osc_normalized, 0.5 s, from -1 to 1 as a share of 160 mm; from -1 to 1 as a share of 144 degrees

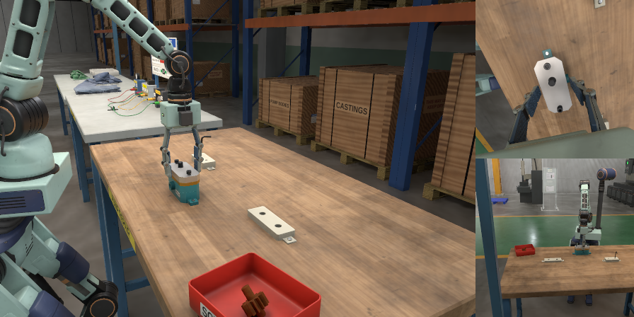R 430 -19 81, 0 0 -100, 96 26 0, 72. Base. Camera 373 -1008 431, 20 93 -31, 98 -21 0

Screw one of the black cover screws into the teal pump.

[0.014, -0.052, 0.199, 0.000, 0.000, 0.042, 0.53, 0.000, 0.000, 0.000]
